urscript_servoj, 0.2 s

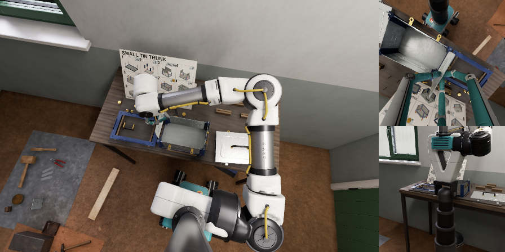R joints 113 -10 -94 105 108 -77 17, 334 263 217, 1 1 -100, -9 100 1, 0, tips 0 -8 199, 4 2 199, -3 2 199. Torso joints 401. Base. Camera 43 16 1050, 34 11 -93, 29 -96 0
servoj([1.9650, -0.1821, -1.6400, 1.8288, 1.8894, -1.3444, 0.3051])
rq_move(255)
set_thumb([0.000, -0.008, 0.199])
set_index([0.004, 0.002, 0.199])
set_middle([-0.003, 0.002, 0.199])
set_torso([0.401])
set_base([0.000, 0.000, 0.0000])

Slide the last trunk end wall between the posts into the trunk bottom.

servoj([1.9585, -0.1770, -1.6483, 1.8408, 1.8759, -1.3310, 0.3121])
rq_move(231)
set_thumb([0.000, 0.007, 0.193])
set_index([-0.015, -0.009, 0.189])
set_middle([0.016, -0.009, 0.189])
